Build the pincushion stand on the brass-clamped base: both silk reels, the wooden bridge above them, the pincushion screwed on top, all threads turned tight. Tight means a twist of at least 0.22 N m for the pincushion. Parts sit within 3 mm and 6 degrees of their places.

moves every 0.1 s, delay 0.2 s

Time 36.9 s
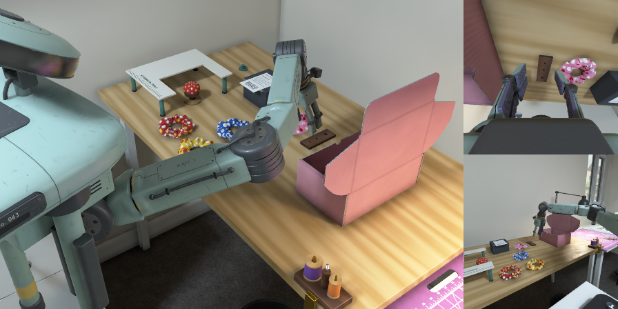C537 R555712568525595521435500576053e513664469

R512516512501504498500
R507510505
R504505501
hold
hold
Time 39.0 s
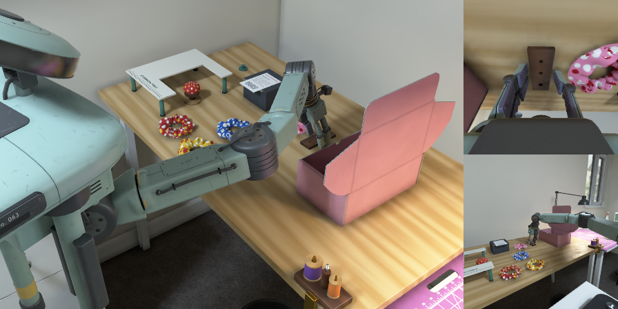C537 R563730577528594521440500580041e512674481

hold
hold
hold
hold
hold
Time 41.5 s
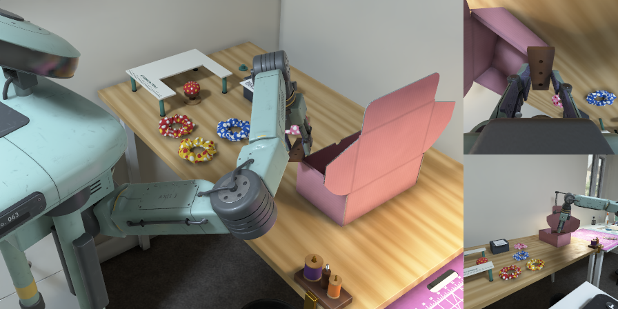C537 R538696512530594516407525527039e503657416

R486501446491485498500
R489502447491485499500e472504461
R494503446490484499500e470504463
R499503444490484498500
R504503446490484499500
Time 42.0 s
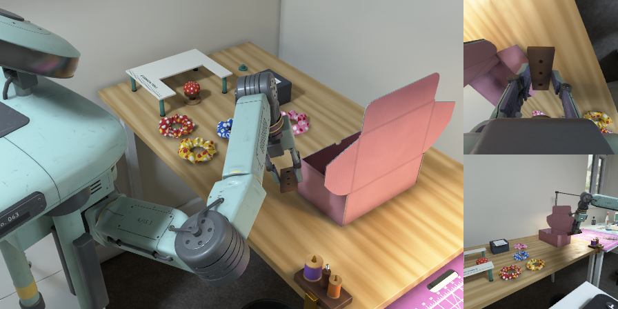C537 R531696481530595508405531491039e488660394

R509503448491484501500
R514503452495486504500
R516503456498487506500
R516502464502488509500e488509490
R516502471505489512500e492497496
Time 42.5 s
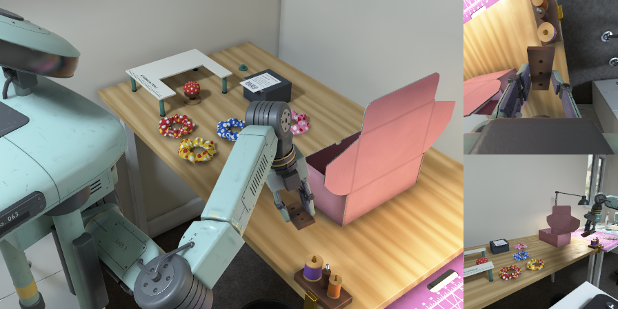C537 R536698457524597506410525465039e476669381

R516501475506491514500e498494500
R516501477507491514500e504494504
R516502479508491514500e506493506
R515502481508491513500e510492509
R513506484507492511500e512493510
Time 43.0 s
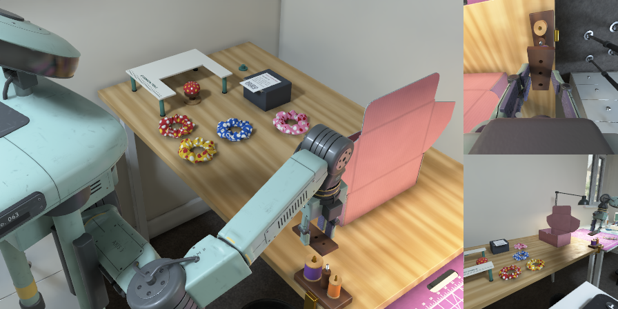C537 R544698443497598521414508450039e476667381

R510510488505494508500e509495508
R507514492503496505500e506494506
R504515496501498503500
R502512498500499501500
R500509499
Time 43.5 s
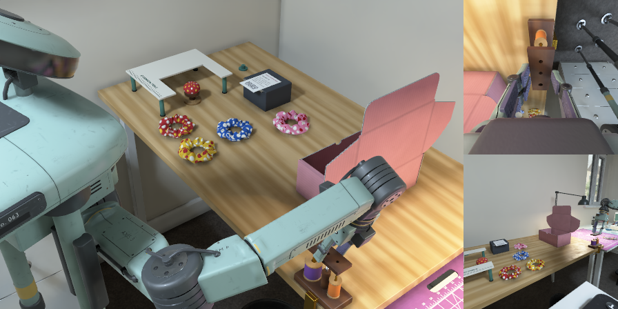C537 R549704437480594529418501442039e480665385

R500505500
hold
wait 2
R500500500
R500502500
R500503500
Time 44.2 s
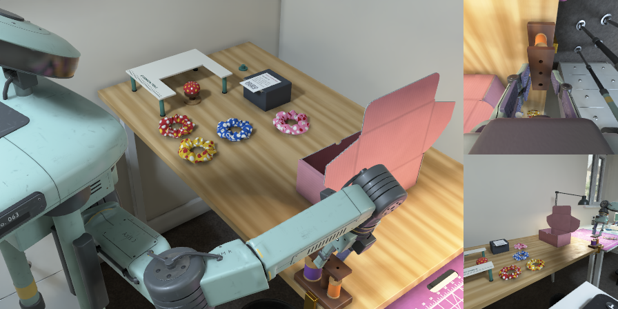C537 R549707437480594528419501442039e480666384

R500504500
R500505500
R500506500
R500506499
R500505499
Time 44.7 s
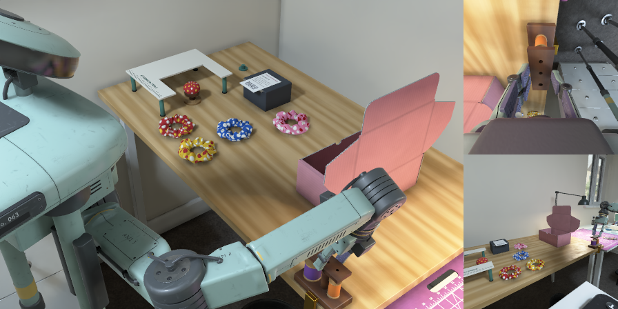C537 R549709437480594529419501442039e480668384

R500505500
R500506500
R500506500
R500505500
R500504501
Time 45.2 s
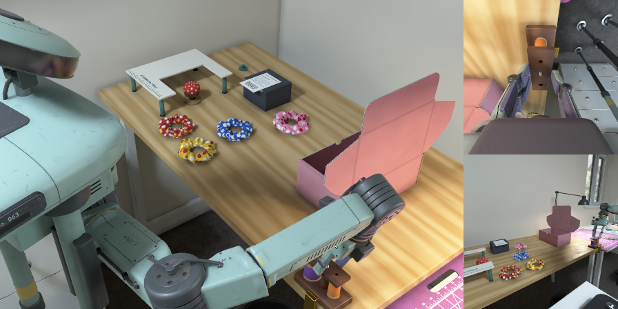C537 R549712437480594528419500442039e480669384

hold
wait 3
R500500500500500500515
hold
hold
hold
